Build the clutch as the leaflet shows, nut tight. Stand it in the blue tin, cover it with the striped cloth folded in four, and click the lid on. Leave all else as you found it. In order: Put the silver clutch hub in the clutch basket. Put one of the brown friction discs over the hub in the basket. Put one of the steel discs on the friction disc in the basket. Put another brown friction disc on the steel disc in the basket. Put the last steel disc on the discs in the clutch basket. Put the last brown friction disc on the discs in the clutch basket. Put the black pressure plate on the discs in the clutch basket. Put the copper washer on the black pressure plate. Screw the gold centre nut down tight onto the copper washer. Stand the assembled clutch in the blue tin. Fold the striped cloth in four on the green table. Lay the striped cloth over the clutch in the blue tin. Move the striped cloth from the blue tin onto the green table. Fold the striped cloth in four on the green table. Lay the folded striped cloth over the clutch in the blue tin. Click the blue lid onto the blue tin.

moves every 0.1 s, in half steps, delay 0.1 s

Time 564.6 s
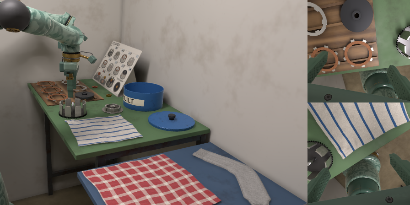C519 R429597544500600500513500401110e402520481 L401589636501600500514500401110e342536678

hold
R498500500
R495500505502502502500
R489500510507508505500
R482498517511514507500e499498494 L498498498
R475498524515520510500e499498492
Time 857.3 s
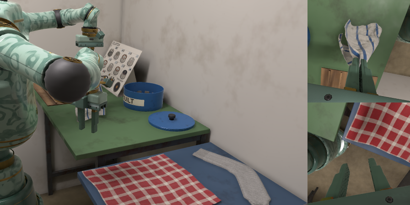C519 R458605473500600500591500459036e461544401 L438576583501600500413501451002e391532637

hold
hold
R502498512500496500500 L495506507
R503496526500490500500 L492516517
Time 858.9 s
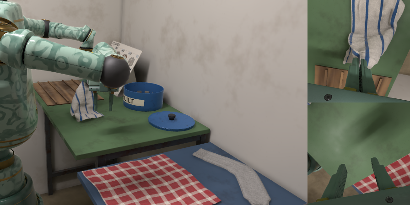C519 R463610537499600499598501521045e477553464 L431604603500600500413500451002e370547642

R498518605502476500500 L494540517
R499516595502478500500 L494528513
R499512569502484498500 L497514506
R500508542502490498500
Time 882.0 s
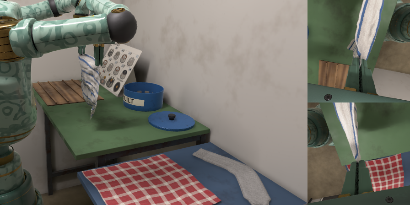C519 R457565534500600500587500549003e482521468 L430563580500600501413500451002e386519636

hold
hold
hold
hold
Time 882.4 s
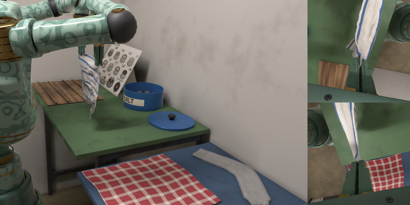C519 R457565534500600500587500549003e482521468 L430563580500600501413500451002e386519636

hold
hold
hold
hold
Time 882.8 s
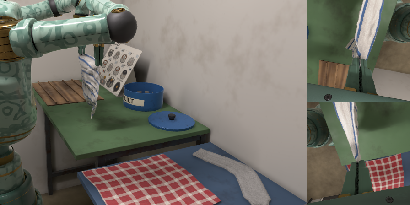C519 R457565534500600500587500549003e482521468 L430563580500600501413500451002e386519636

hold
R496494499 L496502497
R494490497 L493506495
R491488495 L491508495
R489488495 L491510493
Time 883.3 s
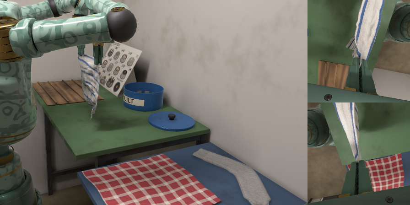C519 R455563533500600500587500549003e481520467 L429564580500600501413501451002e386519636

R489486495 L491510493
R489486495 L491510493
R491488495 L491510493
R491488495 L493508495
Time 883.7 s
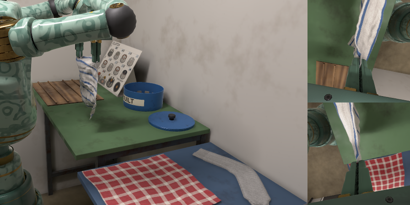C519 R453561533500600500587500549003e481517467 L428567578500600501413501451002e387521637

L496504497
hold
hold
hold
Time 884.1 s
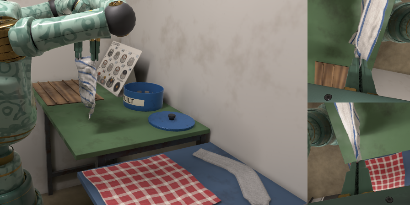C519 R453560532500600500587500549003e480516467 L427567578500600501413500451002e387521637

hold
hold
hold
hold
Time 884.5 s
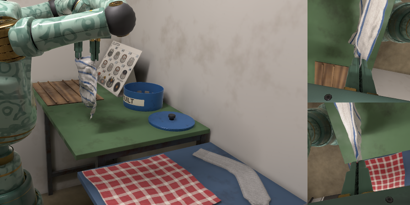C519 R453560533500600500587500549003e480516467 L427567578500600501413500451002e387521637

hold
hold
hold
hold
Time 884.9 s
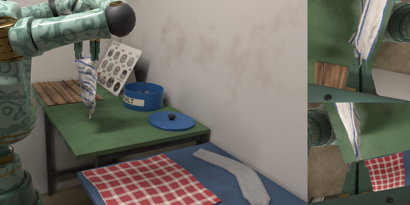C519 R453560533500600500587500549003e480516467 L427567578500600501413500451002e387521637

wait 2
R511500505 L511502507
R524500513 L524502513e506518501
R539500521 L539504521500498498500e510522499
R550500526 L550504524e512514496
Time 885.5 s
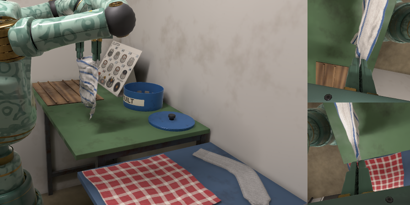C519 R458560535500600500587500549003e481518468 L432567580500600501413501450002e388523637

R554500527 L554506527e517514492
R554500527 L554504527
R554500529e502520518 L554504527
R554500529 L554506527
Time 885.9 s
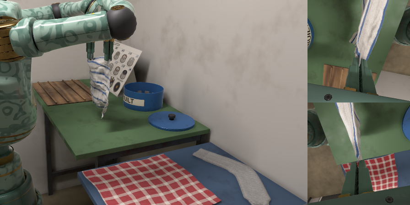C519 R468560540500600500587501549003e481521471 L442568585500600501413501450002e391526635

R554500529 L556506527
R554500527 L554504529
R552502527 L554504527
R554502527 L554502527
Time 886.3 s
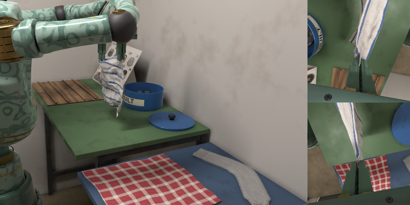C519 R481561546500600499587501549003e481523477 L455569592500600501413501450002e396529632

R554502527 L554502527
R552504527 L552504527
R539510521 L539512519
R522518511 L524520511
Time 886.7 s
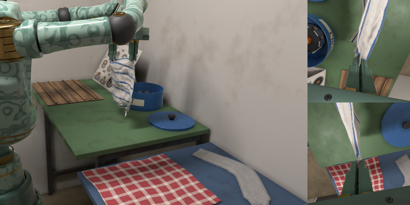C519 R490562551499600499587501549003e480525483 L465570597500600501413501450002e401531628

R506524503 L506524503
R496526499 L498526498
R489526493 L489526493
R485526490 L483526490
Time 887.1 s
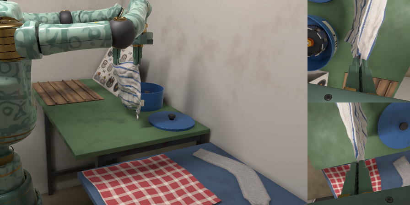C519 R492567552500600500587500549003e480529482 L466576597501600501413501450002e401534628

R476526485 L476526487
R472526484e506526481 L472526484
R470526484e505526479 L470528484
R472528484 L472528484
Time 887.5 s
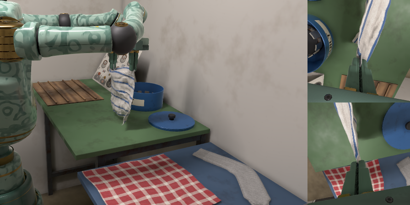C519 R487573549500600500587500549003e482534478 L461581594501600501413502450002e398538630

R471528482 L472528484
R471526482 L469528482
R467532480 L465532480e485528508
R463538479 L463536479
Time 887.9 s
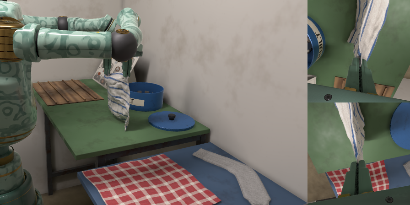C519 R481579546500600500587500549003e482537474 L455588591501600501413502450002e396542632

R461542477 L463540479
R463542477 L463542477
R463542477 L461544477
R461542477 L461542477
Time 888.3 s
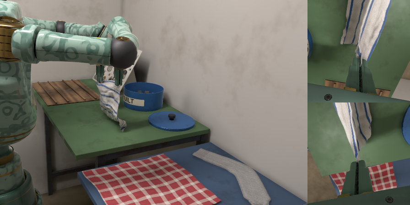C519 R473588541500600500587500549003e482543470 L448596587501600501413501450002e392548634

R461540477 L461542479
R463538479 L463540479
R465540478 L463538479
R465538478e496534484 L463540479
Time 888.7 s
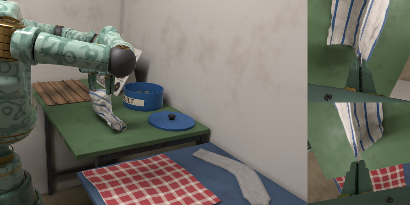C519 R466596537500600500587500549003e482548467 L440605582501600501413501450002e389553634

R465538478 L463540479
R465538478 L465536480
R469532482 L472530484
R478524487 L478524487
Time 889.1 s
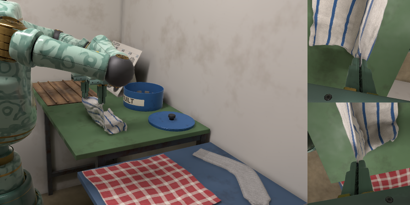C519 R458605532500600500587500549003e481554464 L433613578501600501413501450002e387559634

R489512493 L487514492
R496504497
hold
hold
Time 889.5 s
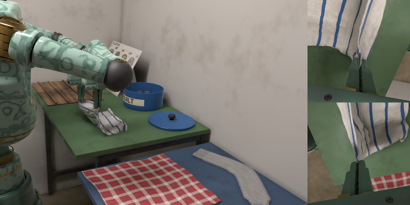C519 R456607531500600500587500549003e481556464 L431616577501600501413501450002e387560634

R511496507 L509494507
R524494515 L520488513
R540494525 L535484524
R553498533 L548484530e510496497
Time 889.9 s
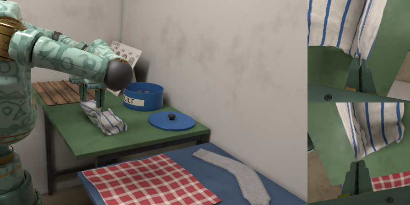C519 R461606534500600499587500549003e481555465 L435614579501600501413501450002e387558634

R561508536 L553492533
R561520536 L553502531
R559530535 L550512530
R553538531 L548520528
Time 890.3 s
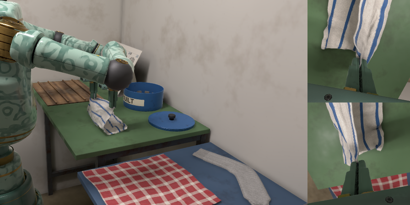C519 R474610541500600499587501549003e480558470 L446614586500600501413501450002e390559632

R546548526 L539532523
R539556523e480544517 L531540520
R531558518 L522542513
R522558513 L517542510
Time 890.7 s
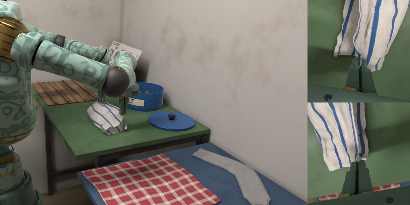C519 R482621546500600499587501549003e476565475 L453622590500600501413501450002e392563629

R513554508 L511544505
R507548505 L506542503
R504540501502500500500 L502536502
R502530500 L500528502
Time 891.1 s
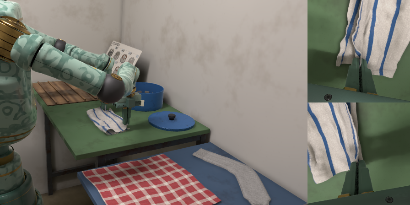C519 R485632547500600500587500549003e474571476 L455631591501600501413501450002e392568627

R500516500 L500516500
L500506500500502500500
R500500500
hold
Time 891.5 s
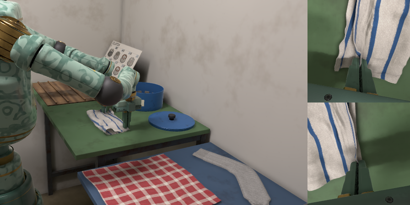C519 R485633547500600500587500549003e473572476 L455633591501600501413501451002e392570626

R500500500500500500528 L500498500500500500528
R507498505 L506496503
R515496510 L515496508
R524492515 L522496511
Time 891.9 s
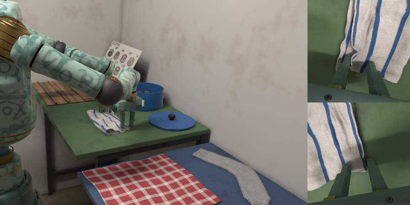C519 R486633548500600500587500549031e473572478 L457632592501600501413501451030e393569625

R528486516 L524496515
R524470513 L528494516
R515456508 L531492518
R506442497 L528484516
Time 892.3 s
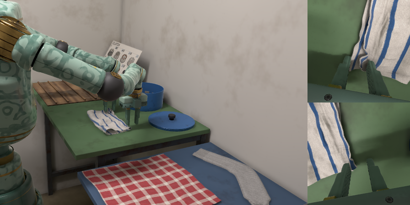C519 R491628551500600500587500549031e474568481 L463631596500600501413501451030e396568623

R498434482 L522474511
R496438456 L506456503
R495448430 L489444495500500500515
R495458414 L467450482
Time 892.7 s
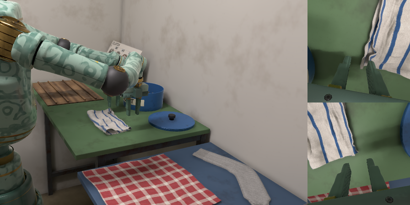C519 R491615543500600500587500549031e478562472 L465623597501600501413501451031e397564624

R494464410 L450466470
R496466410 L439480466
R495468416 L439488466
R495476434 L452494474
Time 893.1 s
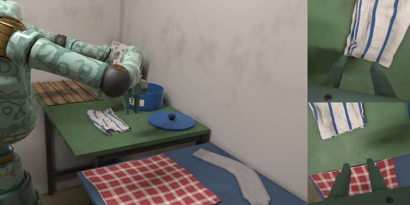C519 R490608525501600500587499549031e479557454 L453618590501600501413501451045e392561630

R496484456 L467496482
R499492478 L485498492
hold
hold
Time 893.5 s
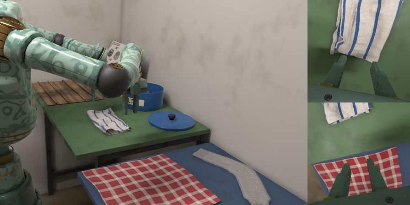C519 R489606519500600500587500549031e479556448 L449618588501600501413501451045e391561631

hold
L498500500500494500489
L498500500500490500500
L500500500500482500500
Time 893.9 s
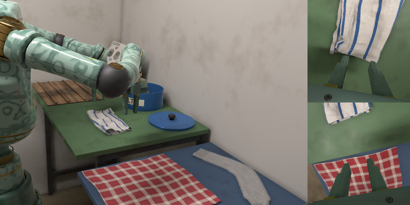C519 R489606519500600500587500549031e479556448 L449618588501600501415501448034e391561631

L500502500500478500500
L500502500500476500500
L500502500500474500500
L500502500500474500500
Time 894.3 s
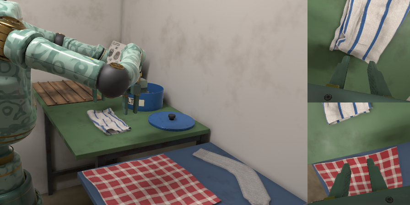C519 R489606519500600500587500549031e479556448 L449619588500600501425501434034e391560631

L498502500500474500500
L498502500500474500500e498506500
L498502500500474500500
L500502500500474500500
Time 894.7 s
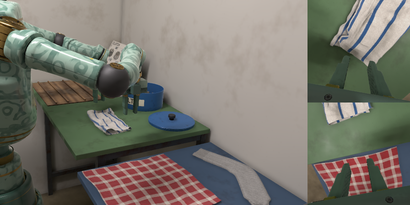C519 R489606519500600500587500549031e479556448 L449619588500600501439501421034e391561631

L500500502500474498500
L500502502500474500500
L498502500500476500500
L500502500500476500500
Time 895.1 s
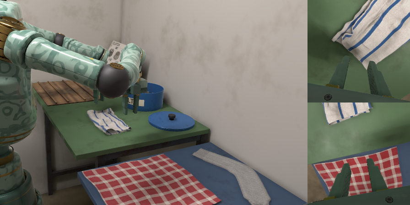C519 R489606519500600500587500549031e479556448 L449620589501600500454501411034e391560631

L500502500500474500500
L500502500500474500500
L498502500500474500500
L498502502500474500500
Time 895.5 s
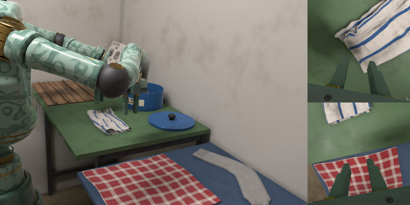C519 R489606519500600500587500549031e479556448 L449620589501600500472501404034e391560632

L500502502500476500500
L500502500500476500500
L500502500500474500500
L498502500500474500500
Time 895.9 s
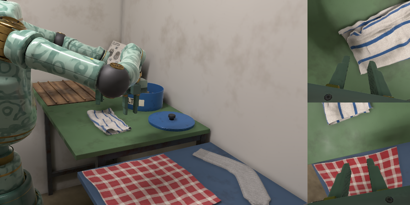C519 R489606519500600500587500549031e479556448 L450621589500600500490500401034e391560632

L498500500500474500500
L500500500500474500500
L500502500500474500500
L500504500500476500500
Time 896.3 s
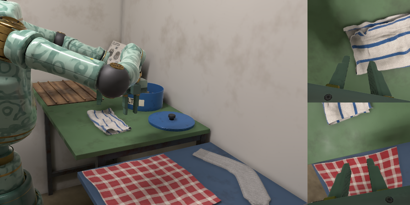C519 R489606519500600500587500549031e479556448 L450622589500600500511500401034e391559632

L498502500500476500500
L498502500500474500500
L500502502500474500500
L500502502500474500500
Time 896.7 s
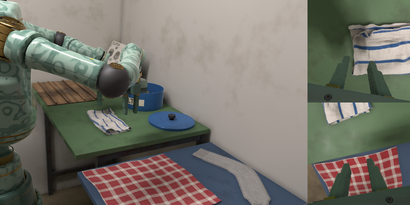C519 R489606519500600500587500549031e479556448 L450622590500600500527500404034e391559632

L500502500500474500500
L498502500500474500500
L500500500500476500500
L500500500500482500500
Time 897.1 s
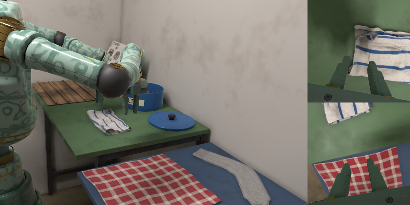C519 R489606519500600500587500549031e479556448 L450623590500600500544500410034e391558632

L500500500500486500500
L498500500
hold
hold
